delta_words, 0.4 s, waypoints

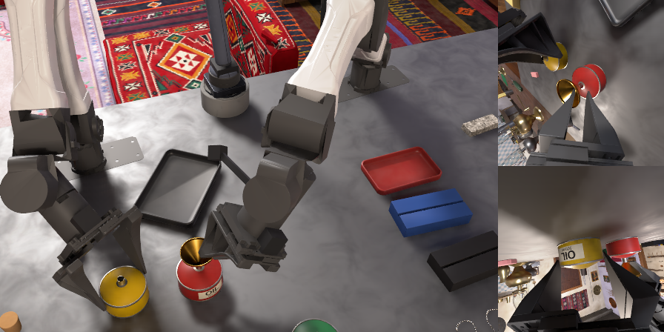R -186 687 421, 65 55 -52, 63 0 78, 75. L -55 650 456, -52 80 -30, 75 59 29, 20. Camera 1519, 0 72 70, 100 0 0

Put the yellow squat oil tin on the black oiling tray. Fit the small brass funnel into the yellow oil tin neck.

R right 0 close 16 L left 1 near 1 tipaway 0 close 17
